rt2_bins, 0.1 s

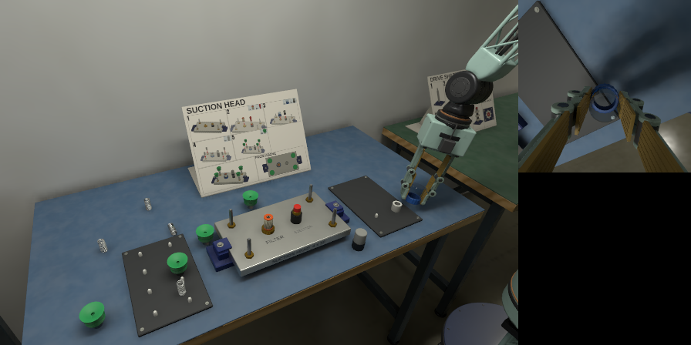R 336 -397 59, 21 -1 -98, -71 69 -16, 46. Base. Camera 1161 93 707, -39 -72 -57, -88 47 1

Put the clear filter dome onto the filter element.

0 144 125 136 128 129 136 202 128 128 128
